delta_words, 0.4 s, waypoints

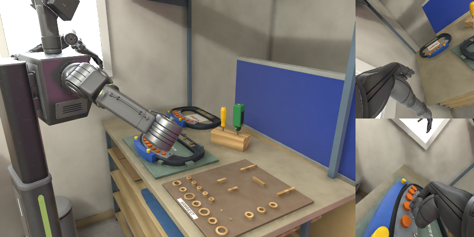R -136 540 1203, -19 94 28, -30 -33 90, 0, tips 18 37 68, 14 41 105, 5 37 62, -9 34 56, -19 33 51. L -477 241 1553, 1 100 0, -75 1 -66, 81, tips 13 10 103, 18 -89 104, 3 -90 105, -11 -90 102, -24 -88 86. Base. Camera 609, -1 33 94, 100 2 0

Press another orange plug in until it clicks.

R left 9 down 18 away 13 tipaway 0t501501501i500498500m500500500r500500501l500500500 L down 1 B500500500
